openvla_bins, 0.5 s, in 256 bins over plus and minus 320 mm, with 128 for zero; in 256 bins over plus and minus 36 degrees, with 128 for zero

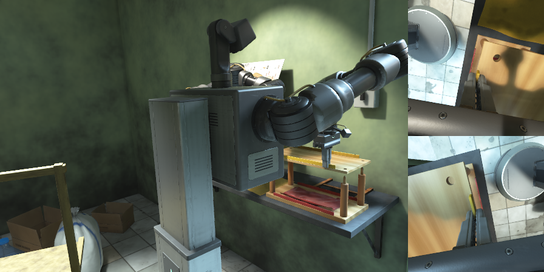R 467 107 1117, 7 98 20, -79 18 -59, 4. L 321 80 1303, 7 98 20, 79 -17 59, 4. Base. Camera 1368, -6 -98 -19

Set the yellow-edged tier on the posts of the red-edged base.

127 131 128 128 128 128 0 127 131 128 128 128 128 0 128 128 128
